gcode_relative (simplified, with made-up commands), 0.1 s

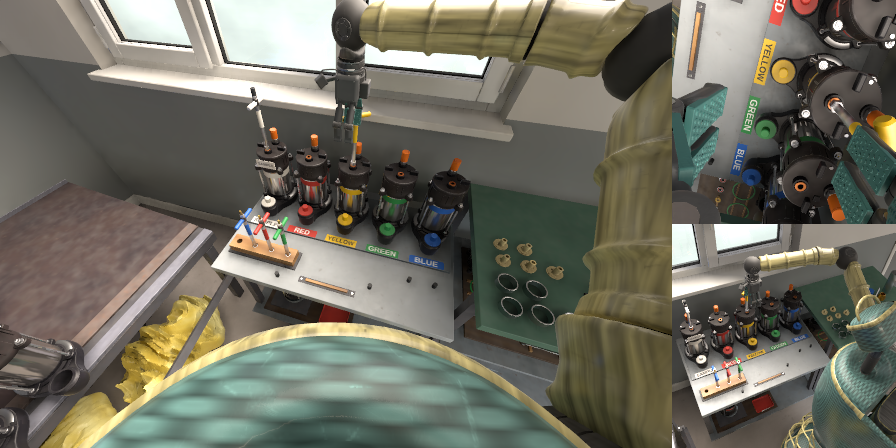R 768 -13 470, 0 0 -100, 97 -26 0, 90. Base. Camera 126 1 822, 64 2 -77, 3 -100 0

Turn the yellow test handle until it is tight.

G91 G1 X19.0 Y9.2 Z0.2
M100 (base) 0.0 0.0 -0.1
